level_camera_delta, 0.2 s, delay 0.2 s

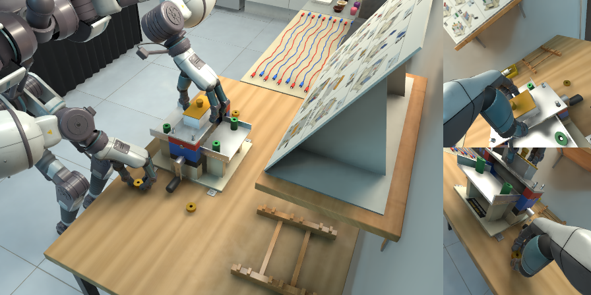R -234 786 697, 1 100 0, 100 -1 -6, 16, tips 22 41 152, 34 78 154, 8 77 154. L -53 628 826, -1 100 1, -89 -1 45, 69, tips 21 -13 153, 34 -103 155, 9 -102 155. Base. Camera 1607, 1 68 73, 100 -1 0

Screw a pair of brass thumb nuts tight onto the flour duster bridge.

R500500500500500500485t502518494i498490497m500491497 L507463513500502500479t500488500i500510500m500511500 B500500500
